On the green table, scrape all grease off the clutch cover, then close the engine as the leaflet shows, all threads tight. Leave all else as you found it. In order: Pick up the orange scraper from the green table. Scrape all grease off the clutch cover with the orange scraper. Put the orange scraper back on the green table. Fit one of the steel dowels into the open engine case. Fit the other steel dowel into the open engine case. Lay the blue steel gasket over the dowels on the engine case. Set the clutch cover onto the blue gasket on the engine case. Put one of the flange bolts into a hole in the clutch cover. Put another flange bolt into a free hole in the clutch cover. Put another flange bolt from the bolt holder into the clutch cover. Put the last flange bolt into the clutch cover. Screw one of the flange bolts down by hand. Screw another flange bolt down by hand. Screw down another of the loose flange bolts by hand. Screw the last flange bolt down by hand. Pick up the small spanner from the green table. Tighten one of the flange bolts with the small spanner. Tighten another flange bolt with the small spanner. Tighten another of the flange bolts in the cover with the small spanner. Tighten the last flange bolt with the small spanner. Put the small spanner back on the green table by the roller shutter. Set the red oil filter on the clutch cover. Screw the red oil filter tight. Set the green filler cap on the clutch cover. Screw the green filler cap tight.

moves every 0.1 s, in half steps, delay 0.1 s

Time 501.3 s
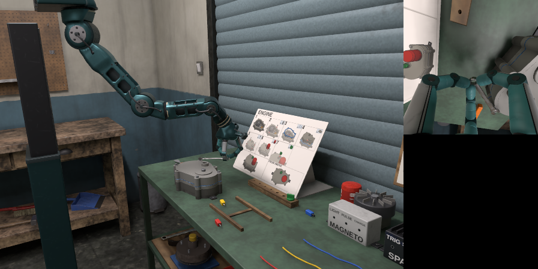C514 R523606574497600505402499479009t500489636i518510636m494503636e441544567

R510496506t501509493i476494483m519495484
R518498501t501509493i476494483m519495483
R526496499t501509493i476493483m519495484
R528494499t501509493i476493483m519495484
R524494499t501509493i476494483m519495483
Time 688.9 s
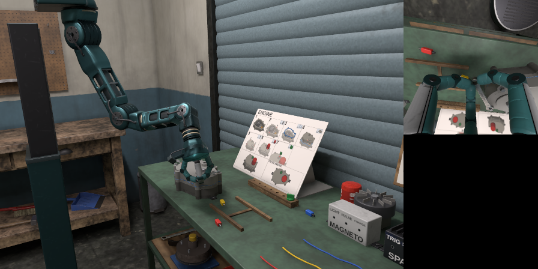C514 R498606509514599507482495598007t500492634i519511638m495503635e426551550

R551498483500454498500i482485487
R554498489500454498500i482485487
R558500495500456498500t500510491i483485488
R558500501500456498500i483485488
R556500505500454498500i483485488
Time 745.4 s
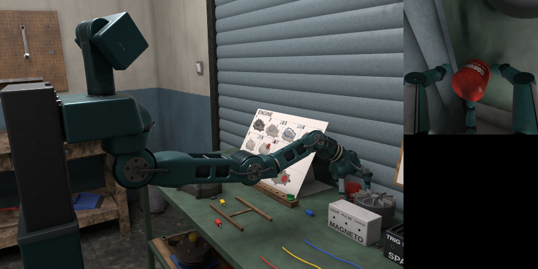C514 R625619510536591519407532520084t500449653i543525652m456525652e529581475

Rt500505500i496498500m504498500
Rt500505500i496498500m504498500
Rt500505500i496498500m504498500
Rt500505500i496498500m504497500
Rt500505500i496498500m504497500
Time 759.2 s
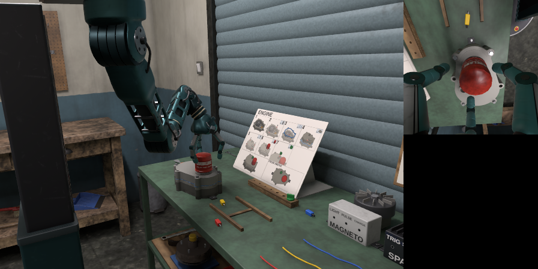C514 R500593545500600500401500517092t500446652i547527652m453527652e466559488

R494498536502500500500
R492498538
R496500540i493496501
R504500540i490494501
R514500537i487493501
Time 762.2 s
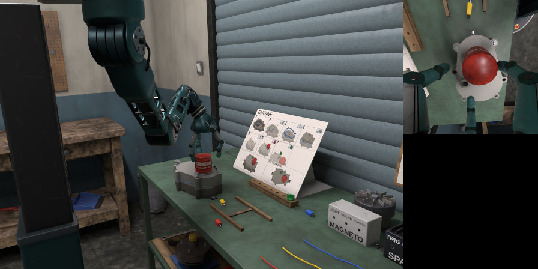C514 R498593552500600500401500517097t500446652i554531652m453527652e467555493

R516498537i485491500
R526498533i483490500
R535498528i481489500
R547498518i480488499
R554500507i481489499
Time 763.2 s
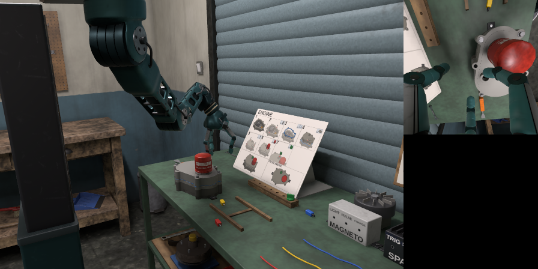C514 R512592559500600501402500518079t500446652i531518651m453527652e474545501

R512506467i516509502
R504506460i518510501
R496508456i520512501
R484508461i523513500
R472506465i523513499
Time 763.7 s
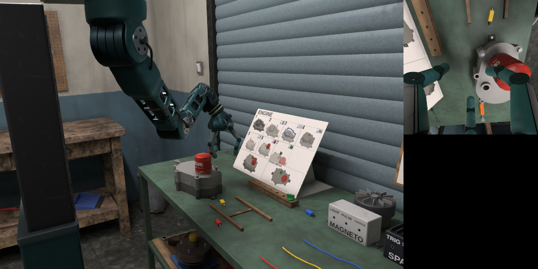C514 R515592551500600501401500517085t500446652i538522652m453527652e475551495

R463506476i520511498
R461502484
R462502492i506504499
R466502496i500500501
R470500503i491495501
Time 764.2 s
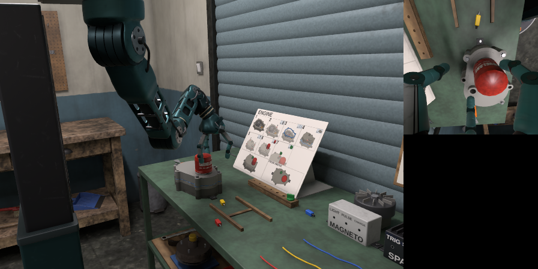C514 R506593546500600501401500516101t500446652i560534651m453527652e470557489

R472500509i488493501
R475500519
R479500527i492495501
R486500535i491495501
R494500538i489494501
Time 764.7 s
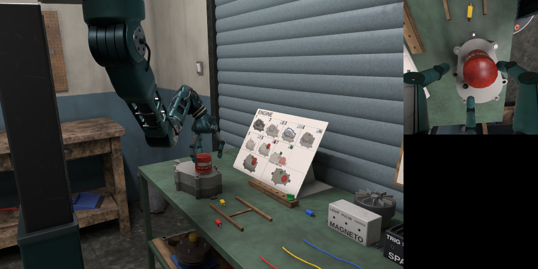C514 R499593550500600500401500517097t500446652i554531652m453527652e467556492

R506500538i487493500
R514500537i485491500
R526498535i483490500
R535498528i481489500
R545500518i479488500
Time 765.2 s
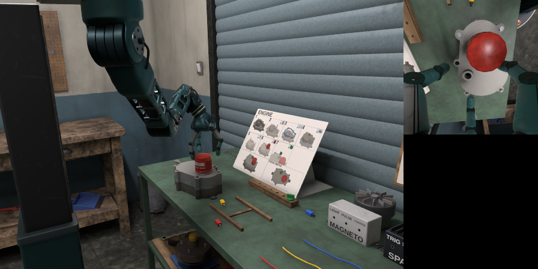C514 R499593559499600500402499518098t500446652i555532652m453527652e468549499

R554500507i480488499
R556500493
R547502484i498499500
R537504478i504503501
R527504477i508505501
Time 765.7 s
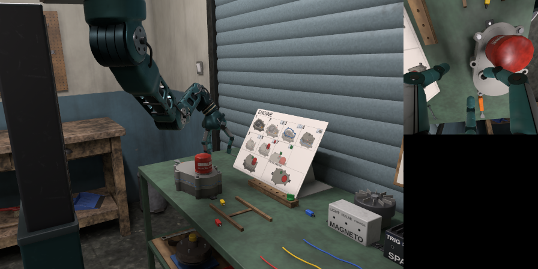C514 R510593561500600501402499518080t500446652i532518651m453527652e473545502

R519506473i512507502
R512506467i514508502
R506506460i516510501
R498506458i519511501
R493506472i521512500
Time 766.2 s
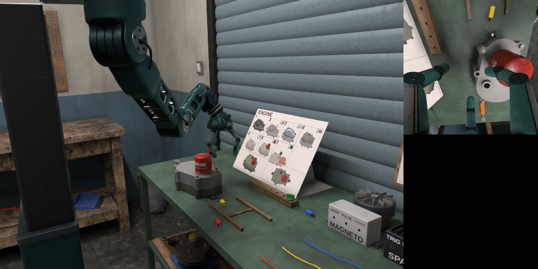C514 R515592554500600501401500517082t500446652i535520652m453527652e475549496

Ri521512500
Ri520512499
Ri520512499
R484504495i521512498
R477504483i521512498
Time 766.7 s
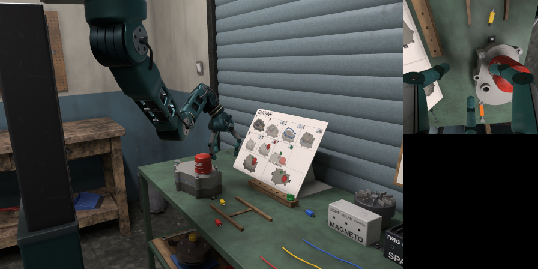C514 R516593552500600501401500516088t500446652i543525653m453527652e475552494

R469504473
R461506472i520512497
R459502482
R461500490i504503499
R470502493i489494502
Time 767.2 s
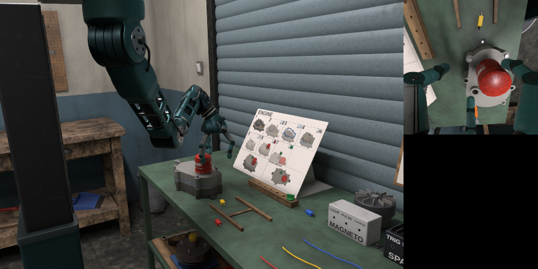C514 R507593546500600501401500516104t500446652i563536650m453527652e471556490

R475502485i485491502
R479500475i486492502
R471500483
R466500500
R478500507
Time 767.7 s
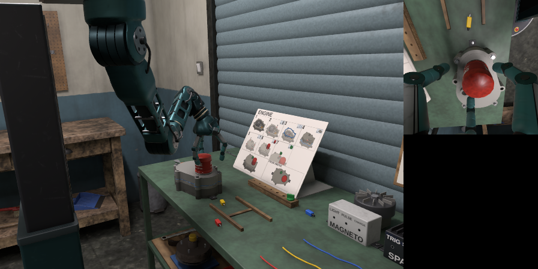C514 R500593543500600501401500517092t500446652i548528653m453527652e467560486

R492500504
hold
hold
R500502498500470500500t500498500i498499500m503499500
R498504500500442500500t500504500i496498500m504497500
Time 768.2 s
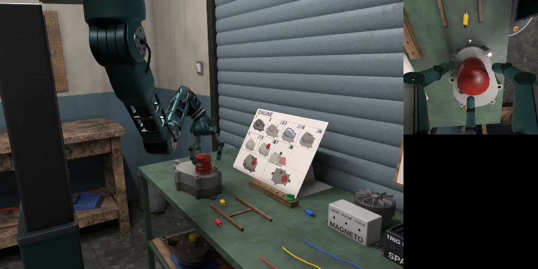C514 R498594544500600501400500508092t500445652i547527653m454527652e465561486

R498504498500430500500t500503500
R498504498500428500500t500505500i496498500m503498500
R498506498500430500500t500502500m503498500
R500506498500430500500t500509499i489494498m511494498
R500504498500430500500t500502500i497499500m502499500
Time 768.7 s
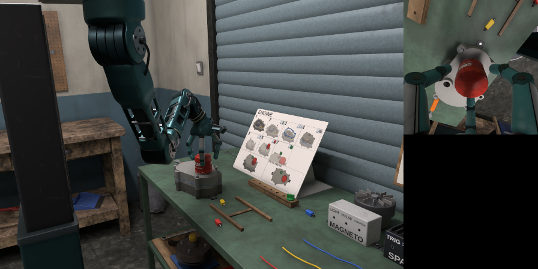C514 R498595543500600500413500451081t500450652i542524653m459524652e465565479

R498504500500434500500i501501500m498501500
R498504500502460500500m495503501
R500500500502486500500
hold
hold
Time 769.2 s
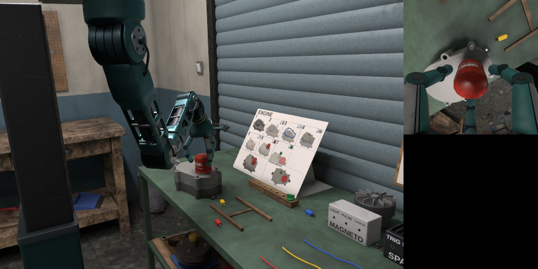C514 R497595543500600500437500422079t500452652i541524652m459524652e466567474

Rt500503500i498499500m502499500
Rt500505500i496498500m504498500
Rt500505500
Rt500505500i496497500m504498500
Rt500505500i496497500m504498500
Rt500505500i496497500m504498500
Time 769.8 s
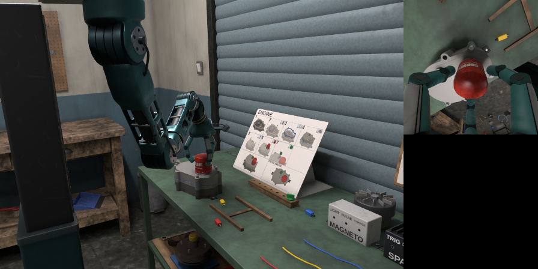C514 R497595543500600500437500422069t500458652i537522653m463522652e466567474

Rt500505500i496497500m504497500
Rt500502500i496497500m501500500
Ri499499500m502499500
Rt500511497i487493496m514492496
Rt500520493i476486490m526485490
Rt500527490i468482485m533481485
hold
Rt500525491m531482486
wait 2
R500500500500514500500
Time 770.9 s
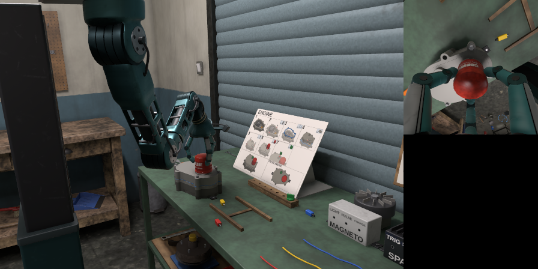C514 R497596543500600500437500422059t500463652i532519652m466520652e466567474

R500500500500528500500
R500498500500536500500
R500498500500538500500
R500500500500538500500
R500500500500536500500
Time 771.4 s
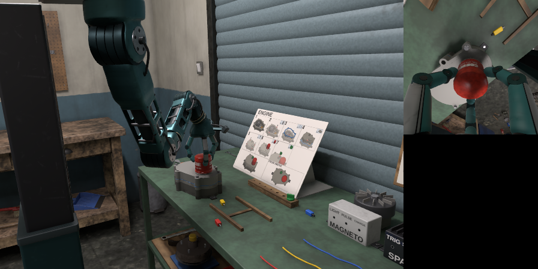C514 R497596543500600500421500438059t500463652i532519652m466520652e465566476

R500498500498530500500
R500498500498522500500
R500500500500516500500
R502498498500516500500
R500498498500518500500
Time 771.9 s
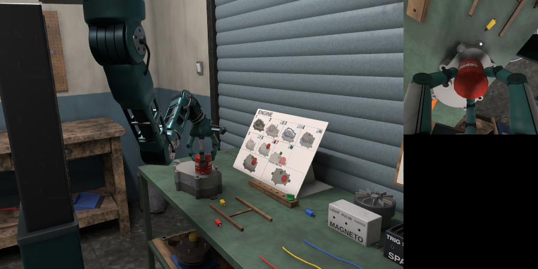C514 R497596544500600500410500456059t500463652i533519652m466519652e465565478

R500500498500520500500
R500500498500520500500
R500500498500496500500
hold
hold
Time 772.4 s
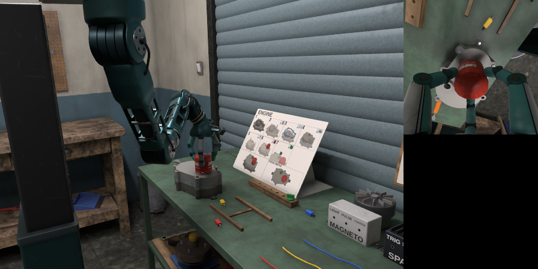C514 R497596543500600500408500460059t500463652i532519652m466520652e465565478

hold
hold
R500500500500506500500
R500500500500510500500
R500500500500512500500
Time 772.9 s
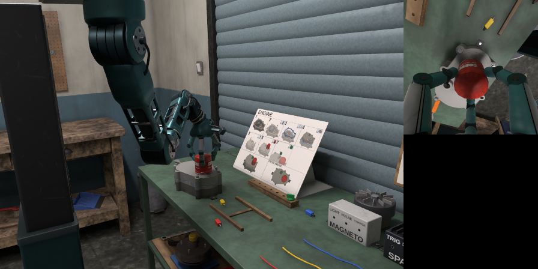C514 R497596543500600500408500461059t500463652i532519652m466520652e465565479

R500500500500514500500
R500498500500512500500
R500498500500510500500
R500500500500500500500
hold
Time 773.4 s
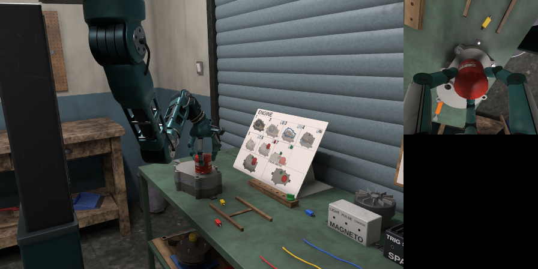C514 R497596543500600500406500466059t500463652i532519652m466520652e465565479

hold
R500500500500504500500
hold
Rt500514496i482490494m518489494
Rt500501500i498499500m502499500
Rt500499500i501500500m499500500
Rt500499500i501501500m499500500
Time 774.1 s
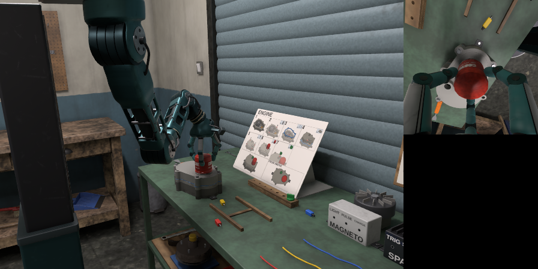C514 R498595543500600500407500464061t500462652i533519652m465520652e465565479

Rt500498500i501501500m499501500
Rt500498500i502501500m499501500
Rt500491500i507504500m494504500
Rt500488500i511506500m490506500
Rm493504500
hold
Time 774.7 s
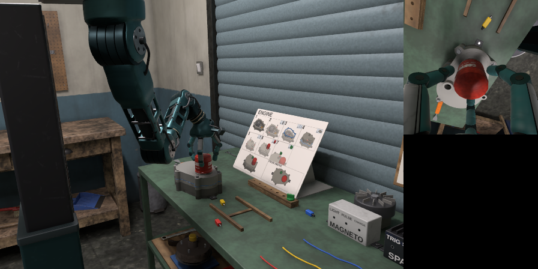C514 R497596543500600500406500465077t500453652i540523652m459524653e465565479

Rt500498500i502501500
hold
R500490500
R500470500
R500454500
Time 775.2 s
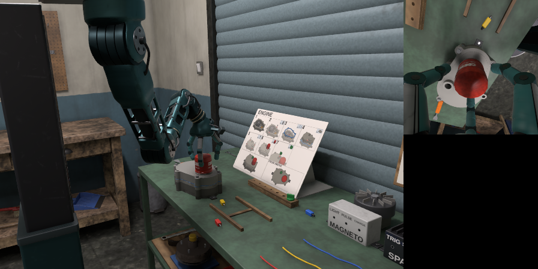C514 R497594543500600500406500465087t500448652i545526652m455526652e465565479

R500446500
R500456500
hold
R500496500
hold
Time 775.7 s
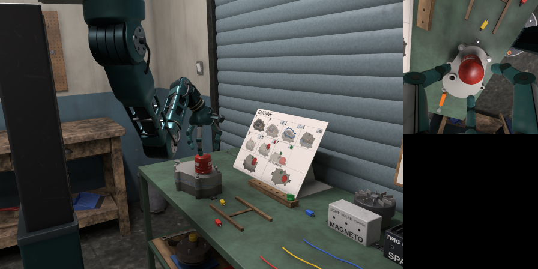C514 R497584543500600500406500465087t500448652i545526652m455526652e466562483

hold
R500480500t500505500i496497500m504497500
R502466502500504502500t500511500i491495500m509495500
R518472505506524506500t500512500i490494500m510494500
R536492508511548511500t500512500i490494500m510494500
R553504509515560513500t500512500i490494500m511494500
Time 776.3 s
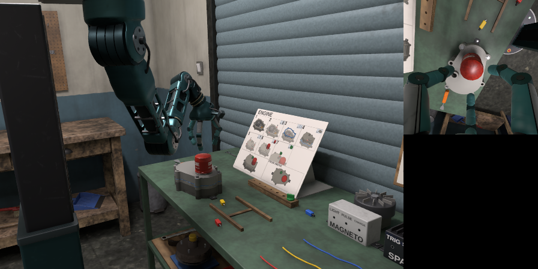C514 R499580544498600502404499472070t500457652i538522653m462522653e468560486

R561510509515562511500t500512500i489494500m511494500
R564516507515562511500t500510500i489494500m510494500
R564520505516562509500t500505500i495497500m505497500
R564524503518562509500t500503500i496498500m504498500
R562526501518562509500t500504499i495497498m506497498
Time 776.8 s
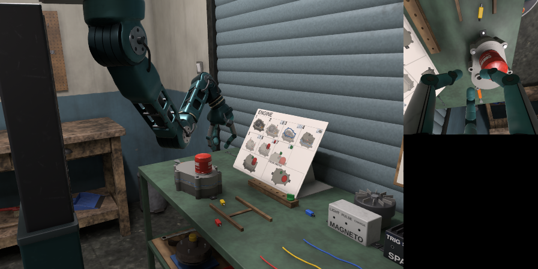C514 R514583546493598519405488528038t500473652i524514653m476514653e477556488

R560528501518560509500t500501500i498499500m501499500
R558526501520560509500
R554526499520560509500
R550524500520560509500
R546522498521560511500
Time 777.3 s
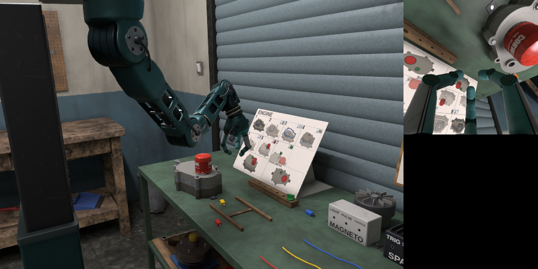C514 R531590547501592539436471571033t500475652i522513652m478513652e485555486

R546520496521562511500
R544518494521562511500
R540514494521560511500
R538512494519560511500
R536510492519560513500
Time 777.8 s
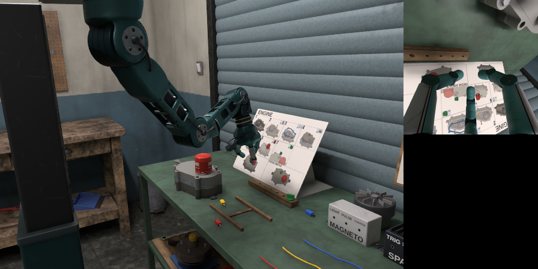C514 R543595546518584551486451586034t500475652i522513653m478513653e490554483

R534510490519560513500
R533508488519560513500
R531504488517560515500
R529502487517562515500
R527502485515562515500
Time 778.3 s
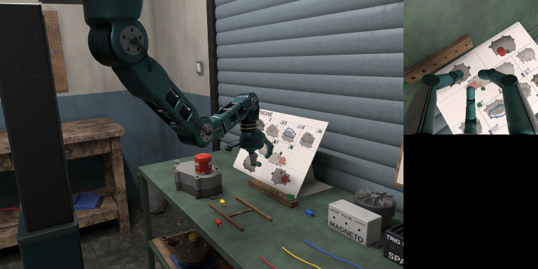C514 R553597544536579549538439570034t500475652i522513653m478513653e494553481

R525502483515560515500
R525500481513560517500
R521504479513560519500
R521504477511562519500
R519502475511562517500
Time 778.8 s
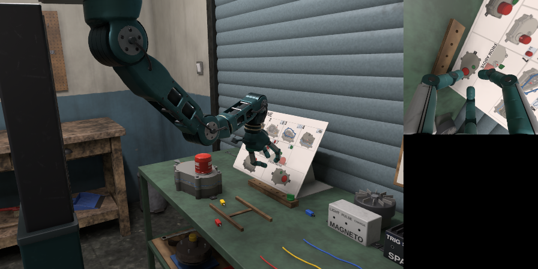C514 R560598539548580535577442528034t500475652i522513653m478513653e497551479

R517502475509560518500
R515504473509560520500
R515502471509560520500
R513504469509562520500
R513504471509562518500
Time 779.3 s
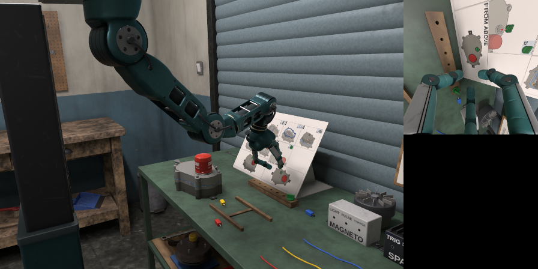C514 R564599531548587514586457475034t500475652i522513653m478513653e501550477

R513504469509560518500
R513502469509560518500
R513502469509562518500
R513504469509562516500
R513506469509562516500
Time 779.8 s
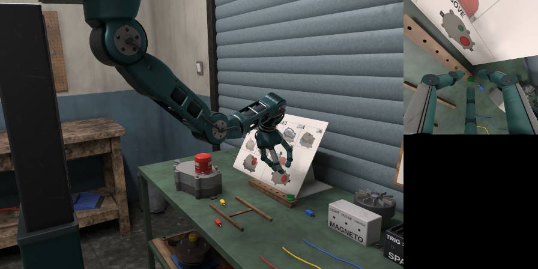C514 R567600522535594497563474427034t500475652i522513653m478513653e504549474

R513506469509562514500
R513506469509562514500
R513510471511562513500
R513512473511562511500
R511514473511562511500
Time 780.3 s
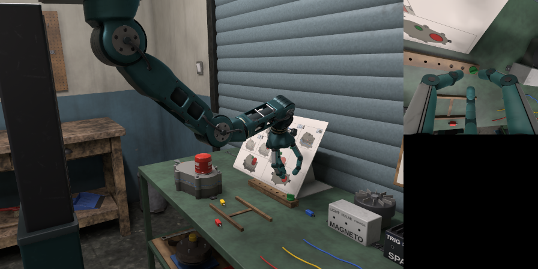C514 R570602513515598490509488401034t500475652i522513653m478513653e506551468

R511516475513562511500
R509522478514562509500
R503528482514558509500
R499532488510544508500
R498532494508530504500
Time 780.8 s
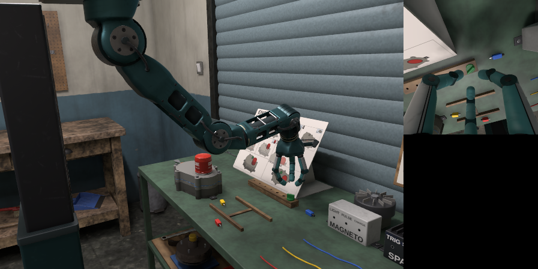C514 R572608508502600496459498409034t500475652i522513653m478513653e505554464

R498520498
R500506500500504500500
R500500502500500500500
hold
hold
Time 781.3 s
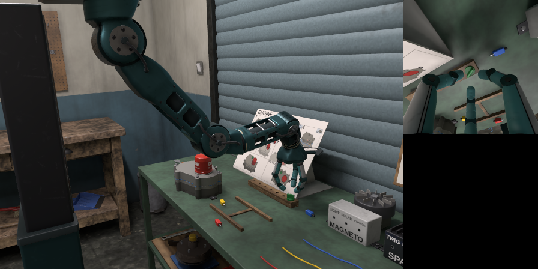C514 R572612508500600500447500415034t500475652i522513653m478513653e503555463

hold
R498520500500506500500
R496538500500510500500
R496538500
R500526500500502500500
R500514500
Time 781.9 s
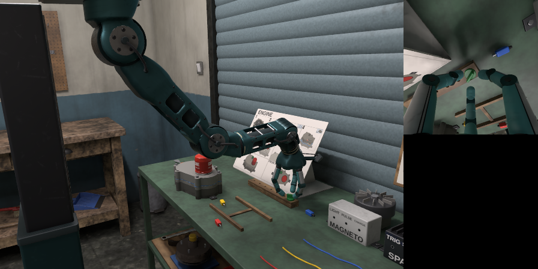C514 R571618508500600500443500418034t500475652i522513653m478513653e502556463

hold
hold
hold
Rt500505500i495497500m504497500
hold
Rt500505500m505497500
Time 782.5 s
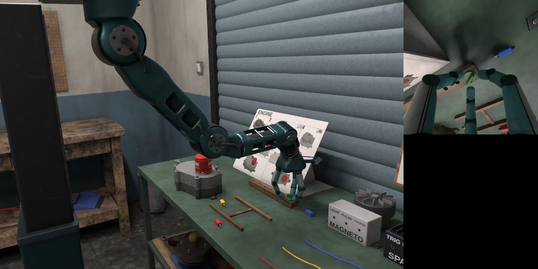C514 R571619508500600500443500418030t500477652i520512653m480512653e502556463

Rt500505500i495497500m505497500
Rt500505500i495497500m505497500
Rt500505500i495497500m505497500
Rt500505500i495497500m505497500
Rt500505500i495497500m505497500
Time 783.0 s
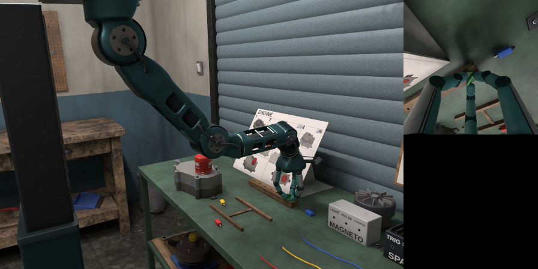C514 R571619508500600500443500418015t500484652i514508653m486508653e502556463

Rt500501500i498499499m502499499
Rt500504497i494496496m506497496
Rt500507496i490494494m509495494
Ri491495495
Rt500506497i492496496m506496497
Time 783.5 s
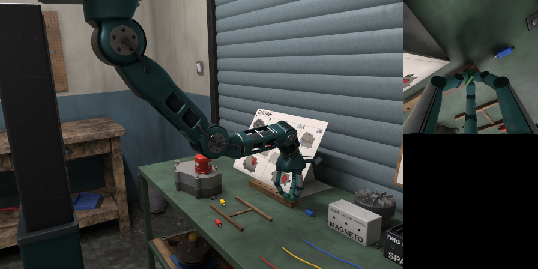C514 R571619508500600500443500418011t500485653i512507653m489506652e502556463

Rt500507497
Rm507496496
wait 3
R500482500
R498460502
R493434512498496498500i492495495
R483418525496492498500t500504498i494497497m501499500
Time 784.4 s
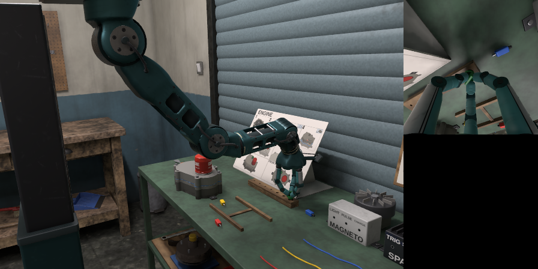C514 R571615508500600500443500418008t500486652i511507653m492505650e502556463

R468416540496488500500
R453426554496486500500t500506498m503498499
R439444563496484502500t500507497m504497498
R431460567498484504500i496497498
R423472568500482504500i496497498
